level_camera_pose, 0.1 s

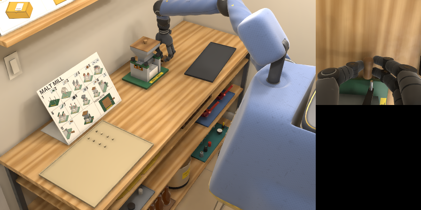R 51 1245 2033, 4 100 7, 84 0 -54, 16, tips 0 -20 175, 15 19 177, -15 18 177. Base. Camera 1297, 0 63 78, 100 -1 0
R513811758504600507584500446016t500500500i500500500m500500500 B500500500

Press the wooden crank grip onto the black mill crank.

R513811757505600509585500447002t500525489i500480492m500481493
